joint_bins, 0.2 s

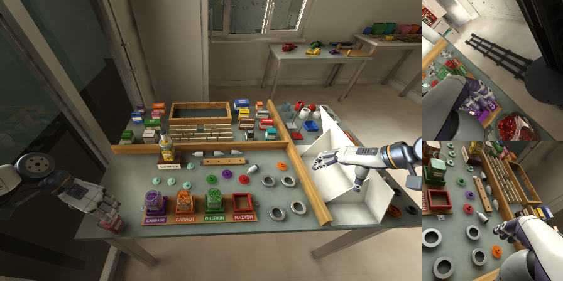R joints 52 101 -66 118 113 -44 -39, 400 -400 243, 0 0 -100, 71 71 0, 96, tips 15 -12 123, 21 106 124, 4 106 125, -13 107 122, -28 104 102. L joints 63 83 -87 107 119 -68 -98, 352 351 140, -1 0 -100, 31 95 -1, 72, tips 15 -3 125, 21 -90 126, 4 -91 126, -12 -91 122, -28 -92 108. Torso joints 866. Base. Camera 131 -3 699, 70 -3 -72, -4 -100 0

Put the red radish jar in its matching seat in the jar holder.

128 128 128 128 128 128 128 255 128 128 128 128 128 128 128 128 128 128 128 128 128 128 128 128 128 128 128 128 128 128 192 128 128 128 128 128 128 128 128 128 128 128 128 128 128 128 128 128 128 128
